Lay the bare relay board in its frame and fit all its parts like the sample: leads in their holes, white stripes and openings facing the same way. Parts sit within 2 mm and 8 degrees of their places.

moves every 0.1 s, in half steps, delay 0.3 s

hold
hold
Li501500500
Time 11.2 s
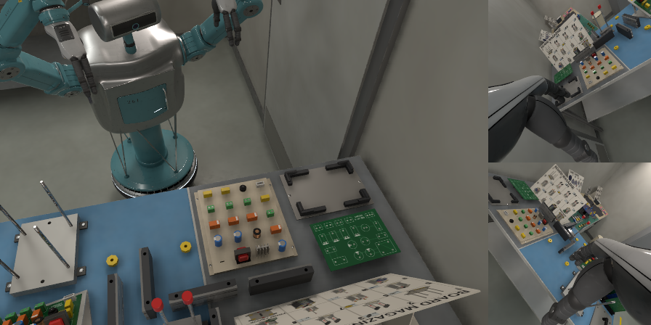C550 R401642442500600500548500412096t515488623i521606624m504606625e337644463 L488642500500600500452500588096t515512623i523394624m506394625e505647561

Li502500500m501500500
Li502500500m502500500
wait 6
R500502500 L500502500
Re496498499 Le503498502
Re494494498 Le504494505
R500500500e493492500 L500500500e504492508
Re491492498 Le504492508
Re491490498 Le506492509
Re488488499 Le507490510
Re486486499 Le506488512
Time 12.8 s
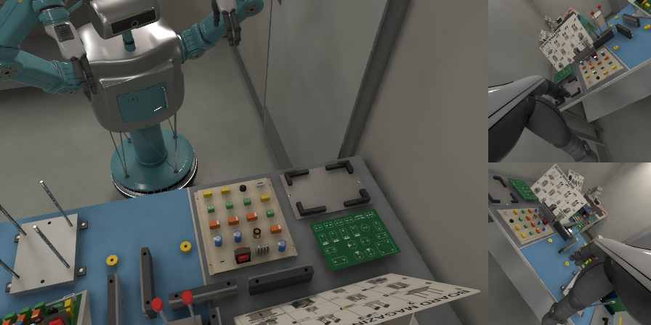C550 R401642442500600500548500412096t515488623i521606624m504606625e335642463 L488643500500600500452500588096t515512623i523394624m506394625e506646563

R501502498e486484499 Le508486513
R501502498e486484499 L501502498e507484515
Re484482501 Le507482518
Re484480501 Le507482518
Re484478501 Le507480518
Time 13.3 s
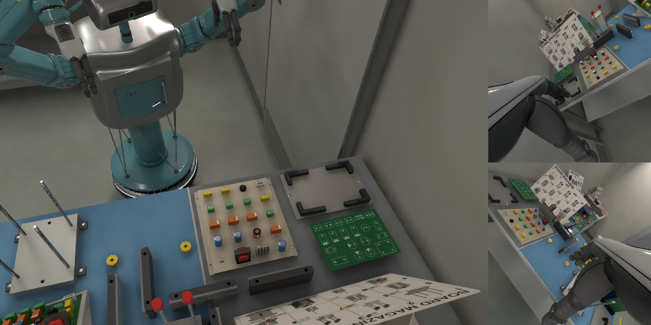C550 R401642442500600500548500412096t515488623i521606624m504606625e332638463 L488643500500600500452500588096t515512623i523394624m506394625e508642566

Re482478501 Le507478518
Re483476503 Le506478519
Re483476503 Le506478519
Re483476503 L500502500e504476518
Re485474504 Le504476518
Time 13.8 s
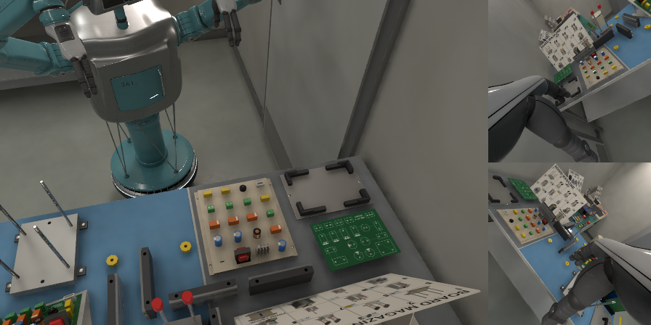C550 R401642442500600500548500412096t515488623i521606624m504606625e328633464 L488643500500600500452500588096t515512623i523394624m506394625e509637571

Re485476504 Le504476518
Re485476504 Le503476517
Re488476503 Le503476517
Re488474503 Le501476516
Re486474505 Le501474516
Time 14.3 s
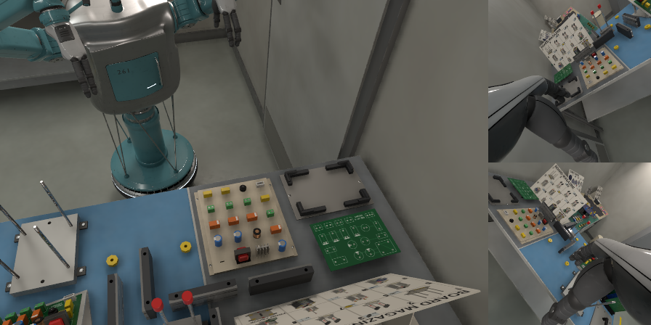C550 R401642442500600500548500412096t515488623i521606624m504606625e324627464 L488643500500600500452500588096t515512623i523394624m506394625e510632575

Re489474505 Le501474516
Re489474505 Le502474514
Re489472505 Le502474514
Re489472505 Le501472516
Re489474505 Le499472514
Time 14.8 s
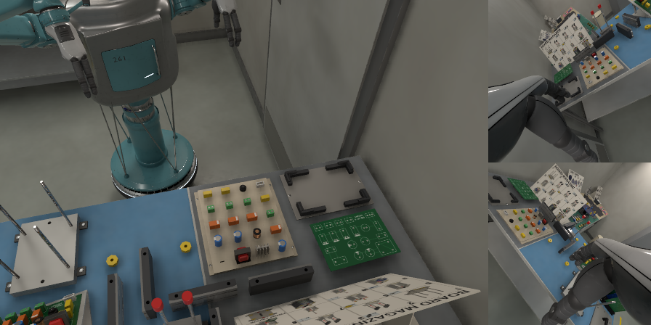C550 R401642442500600500548500412096t515488623i521606624m504606625e321621465 L488643500500600500452500588096t515512623i523394624m506394625e511625579

Re492474504 Le499474512
Re492474504 L500498500e500474510
Re492474504 Le500472510
R499498502e492474504 Le500472510
Re495474504 Le500472510
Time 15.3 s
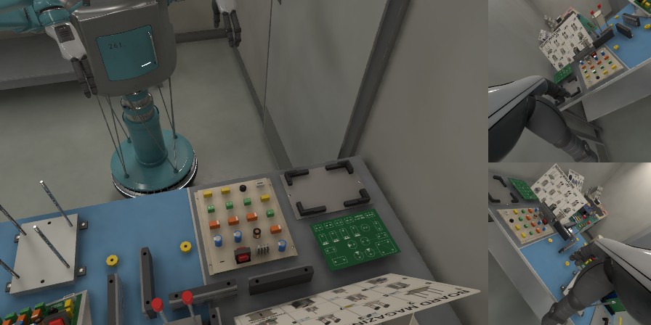C550 R401642442500600500548500412096t515488623i521606624m504606625e318612467 L488643500500600500452500588096t515512623i523394624m506394625e511616583

Re495472504 Le500472510
Re495472504 Le498472509
Re496476502 Le500476507
R500500500e498482503 Le501480506
Re499482502 L500498500e499482504
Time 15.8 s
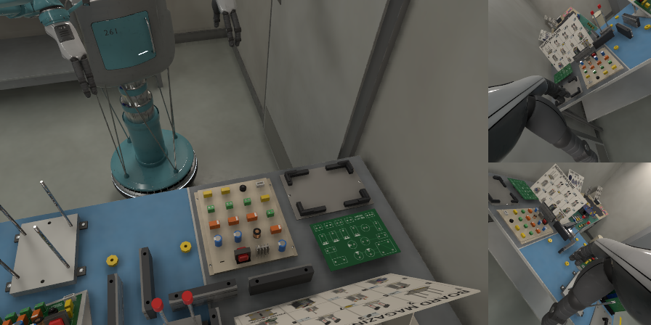C550 R401642442500600500548500412096t515488623i521606624m504606625e317606468 L488643500500600500452500588096t515512623i523394624m506394625e511610585

Re499486502 Le499486504
R500496500e499486502 Le499486504
Re499490502 L499500502e500490503
Re499490502 Le500490503
hold
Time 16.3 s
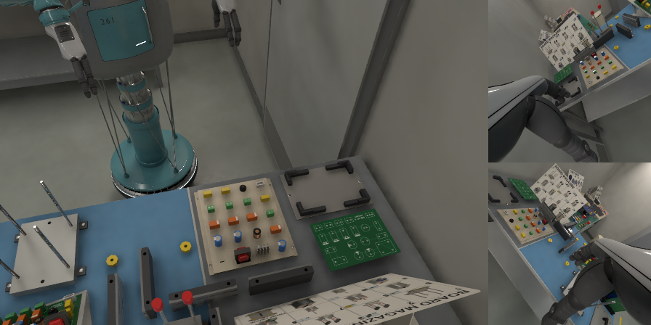C550 R401642442500600500548500412096t515488623i521606624m504606625e316601468 L488643500500600500452500588096t515512623i523394624m506394625e510605586

Re500494500 L500498500e499494502
hold
L500498500
hold
hold
